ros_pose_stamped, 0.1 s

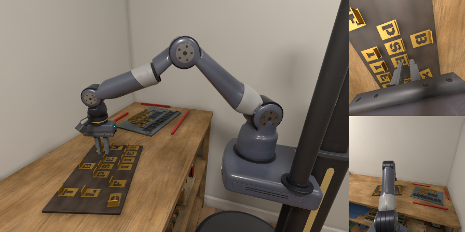R 624 213 53, 0 -1 -100, 96 29 0, 17. Base. Camera 161 730 468, 29 -88 -39, -95 -32 1
pose: {position: {x: 0.6235, y: 0.2133, z: 0.0530}, orientation: {x: 0.597, y: 0.802, z: -0.003, w: 0.001}}
gripper: {position: 0.0168}
base: {forward: 0.0000, left: 0.0000, turn_left: 0.000}

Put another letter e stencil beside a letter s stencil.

pose: {position: {x: 0.6235, y: 0.2132, z: 0.0494}, orientation: {x: 0.597, y: 0.803, z: -0.003, w: 0.001}}
base: {forward: -0.0001, left: 0.0001, turn_left: 0.000}
